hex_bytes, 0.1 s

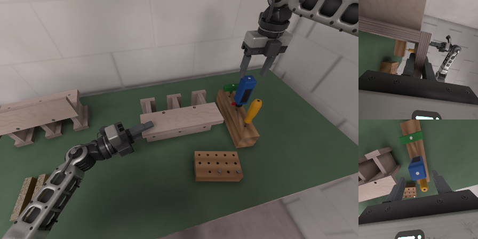R 242 285 440, 0 100 0, 99 0 13, 64. L -95 397 299, 86 0 51, 0 -100 -1, 18. Base. Head 0 50. Camera 536, 0 77 64, 100 0 0

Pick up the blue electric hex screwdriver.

80B80383A7FF8007E26BD800800800800800800FF9800800800800800
